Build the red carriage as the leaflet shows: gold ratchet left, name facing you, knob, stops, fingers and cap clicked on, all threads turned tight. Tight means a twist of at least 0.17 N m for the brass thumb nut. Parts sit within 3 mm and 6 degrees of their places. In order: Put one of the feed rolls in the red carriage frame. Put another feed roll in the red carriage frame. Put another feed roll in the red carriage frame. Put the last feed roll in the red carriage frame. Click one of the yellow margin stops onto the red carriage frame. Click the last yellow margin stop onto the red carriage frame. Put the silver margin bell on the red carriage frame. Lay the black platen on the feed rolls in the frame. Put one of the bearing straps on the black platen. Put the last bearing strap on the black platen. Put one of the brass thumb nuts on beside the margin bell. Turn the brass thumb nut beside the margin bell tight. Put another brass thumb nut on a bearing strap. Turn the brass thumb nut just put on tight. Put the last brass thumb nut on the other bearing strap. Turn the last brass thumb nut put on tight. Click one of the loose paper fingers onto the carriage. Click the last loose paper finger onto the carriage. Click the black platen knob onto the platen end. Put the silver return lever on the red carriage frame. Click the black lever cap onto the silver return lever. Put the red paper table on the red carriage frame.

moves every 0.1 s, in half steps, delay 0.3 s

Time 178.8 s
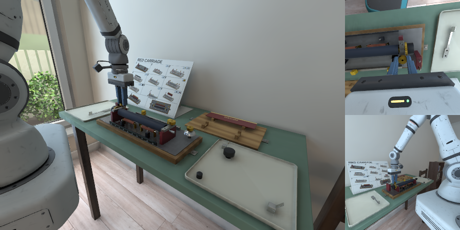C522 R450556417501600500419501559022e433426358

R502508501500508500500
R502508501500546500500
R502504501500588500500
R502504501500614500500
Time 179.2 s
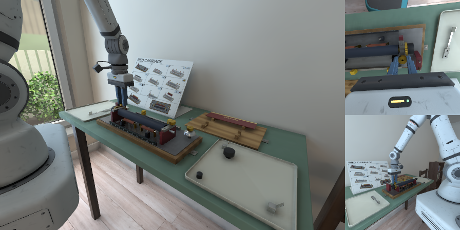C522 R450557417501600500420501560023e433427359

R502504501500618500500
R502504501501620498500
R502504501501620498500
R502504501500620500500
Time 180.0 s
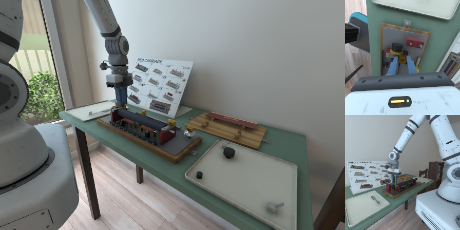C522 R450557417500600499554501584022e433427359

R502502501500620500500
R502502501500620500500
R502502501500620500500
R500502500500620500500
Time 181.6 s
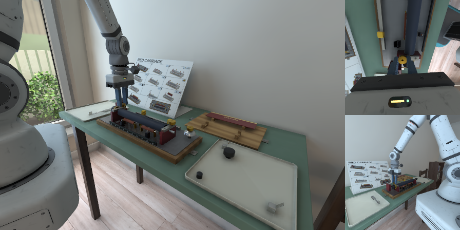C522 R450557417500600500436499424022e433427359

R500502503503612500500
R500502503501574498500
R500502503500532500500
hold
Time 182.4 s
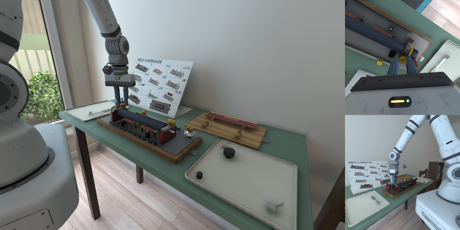C522 R450557417500600500400500507022e433427359

hold
hold
hold
R501498498500494500500
R501498498499458502500
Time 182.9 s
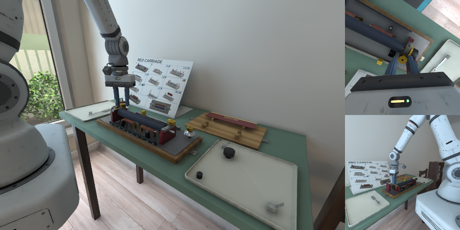C522 R450557417501600500400501507031e433427359

R500498500499416502500
R499500502500392500500
R500500500500388500500
R498500499500388500500
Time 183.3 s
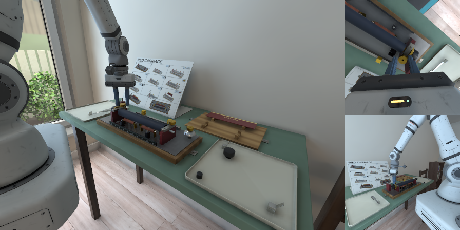C522 R450557417500600500402500480031e433427359

R500500500500388500500
R500500500500386500500
R501498498500386500500
R501500498500386500500
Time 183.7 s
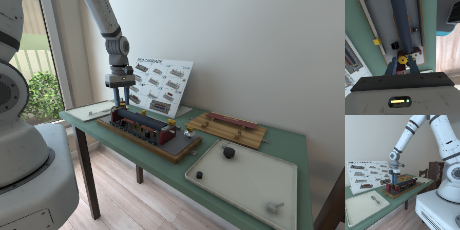C522 R450557417500600500444500417031e433427359

R500500500500388500500
R500500500498388499500
R500500500498388499500
R500500500500386500500
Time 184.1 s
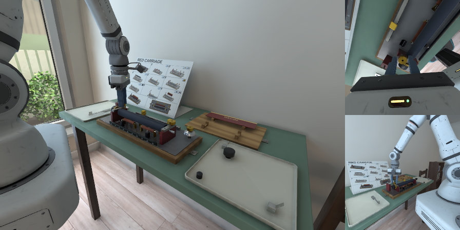C522 R450557417500600500529500404031e433427359

R500500500499386502500
R500498500500386500500
R500500500500388500500
R501500498500388500500
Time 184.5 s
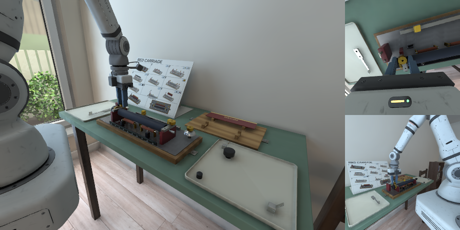C522 R450557417500600499583500444031e433427359

R501500498498388499500
R500500500498386499500
R499500502500386500500
R500500500500386500500
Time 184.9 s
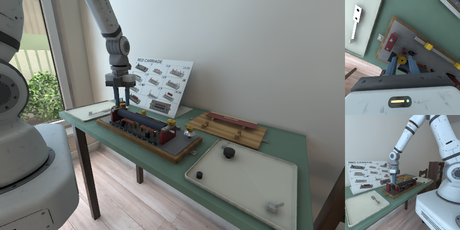C522 R451557417500600499598500518031e433427359

R501498498500388500500
R500498500500388500500
R500500500500388500500
R502500501500386500500
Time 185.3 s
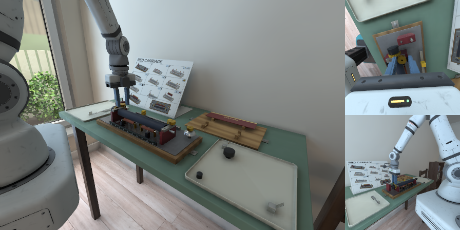C522 R451557417501600499556500583031e433427359

R500500500500386500500
R499500502500386500500
R499500502500388500500
R500500500500388500500
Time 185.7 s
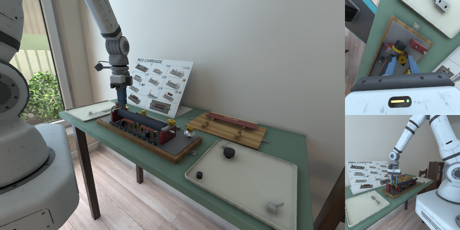C522 R451557417501600499482501598031e433427359

R500498500500394500481
R500500500500430500500
hold
R500500500500496500500
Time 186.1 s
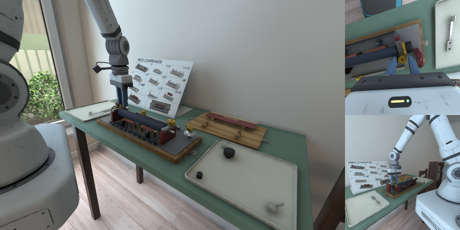C522 R451557417500600500419500558031e433427359

hold
hold
R500500500500544500500
R501500498500586500500
R500500500500610500500
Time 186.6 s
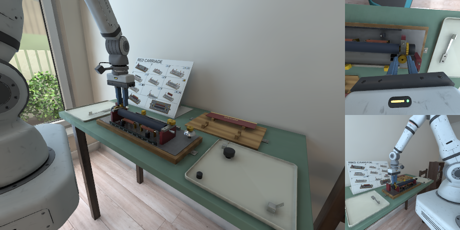C522 R450557417500600500412500547024e433427359

R500500500500612500500
R500500500500614500500
R500500500500614500500
R499500502500614500500
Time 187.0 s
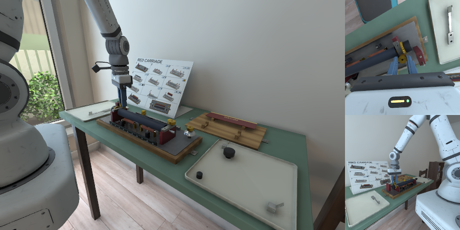C522 R451557417501600499460501592024e433427359

R499500502500614500500
R499500502501614498500
R499500502500614500500
R499500502500612500500
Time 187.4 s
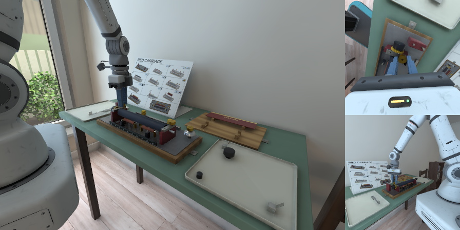C522 R451557417500600499536501593024e433427359

R499500504502612501500
R499500504500614500500
R499500504501614498500
R499500504501614498500
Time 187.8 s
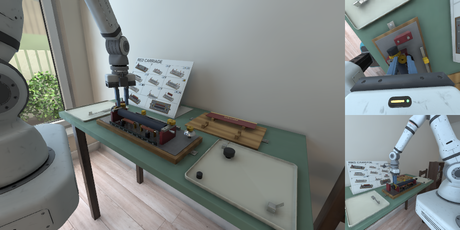C522 R450557416500600498591500541024e433427359

R502500504503614500500
R502500504503614500500
R502500504503612500500
R502500504501612498500
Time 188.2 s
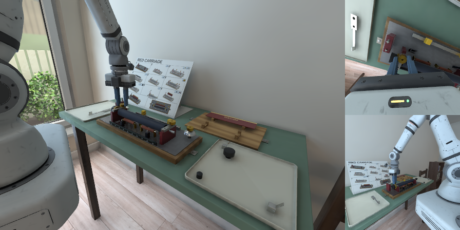C522 R450557416499600498589500455024e433427359

R502500504501614498500
R503500502501614498500
R503500502501614498500
R503500502501614498500
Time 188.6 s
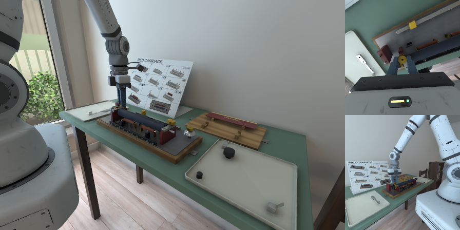C522 R450557417499600499541499409024e433427359

R503500502501614498500
R504500501501612498500
R504500501501612498500
R504498501501614498500
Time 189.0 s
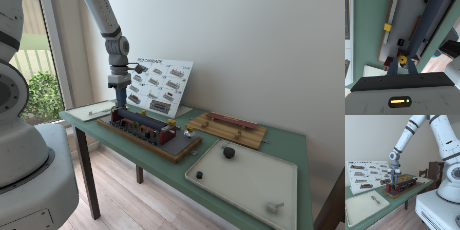C522 R450557417499600500464499407024e433427359

R503498500501614498500
R503498500501614498500
R503498500501606498510
R503498500501570498507
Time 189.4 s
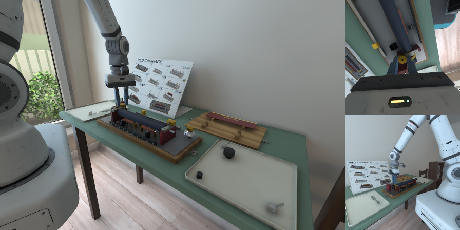C522 R450557417500600500405500468024e433427359

hold
R500500500500506500500
hold
hold
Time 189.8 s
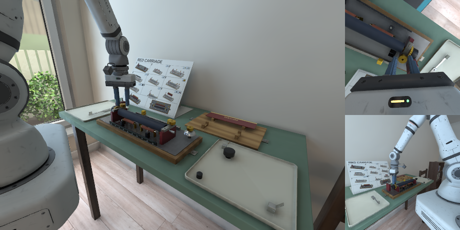C522 R451557417500600500400500509031e433427359

hold
R498500499500456500500
R500500500500412500500
R500498500500388500500
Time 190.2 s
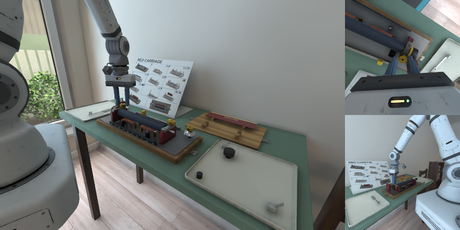C522 R450557417500600500400500509031e433427359

R500498500500386500500
R498500499500386500500
R501500498500386500500
R501500498500388500500
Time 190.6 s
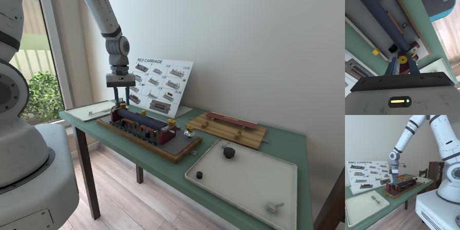C522 R450557417500600500416500445031e433427359

R500500500500388500500
R500500500500386500500
R500500500500386500500
R501500498500386500500
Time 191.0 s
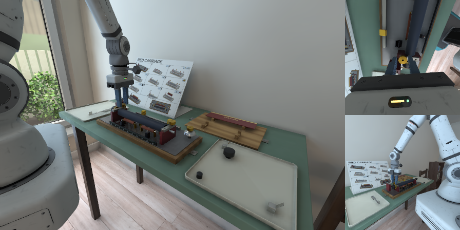C522 R450557417499600500479500402031e433427359

R500500500500388500500
R500500500500388500500
R500498500500386500500
R501498498498386499500
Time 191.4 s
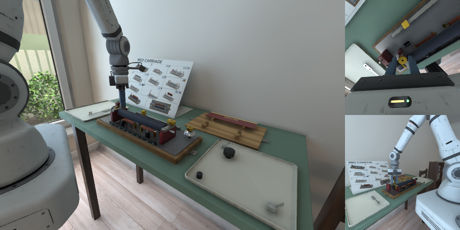C522 R450557417499600499555500416031e433427359

R500500500498386499500
R500500500500388500500
R500500500500386500500
R501500498500386500500
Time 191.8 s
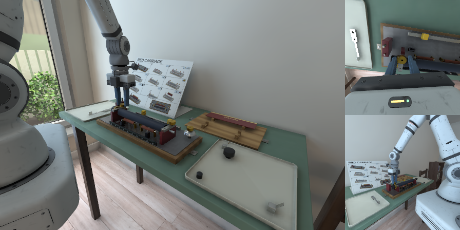C522 R451557417500600499598500479031e433427359

R500500500500386500500
R500500500500388500500
R500498500500388500500
R500500500500386500500
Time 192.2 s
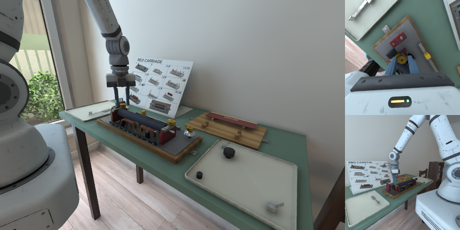C522 R451557417500600499584500555031e433427359

R500500500500386500500
R500500500500386500500
R499498502500388500500
R499500502500388500500
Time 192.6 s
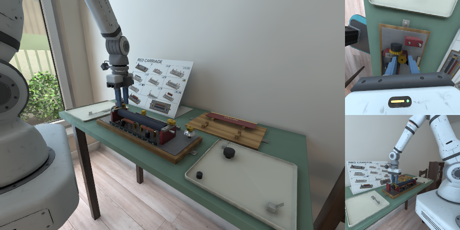C522 R451557417501600499521501598031e433427359

R500500500500386500500
R500500500500386500500
R500498500500394500482
R500500500500430500500
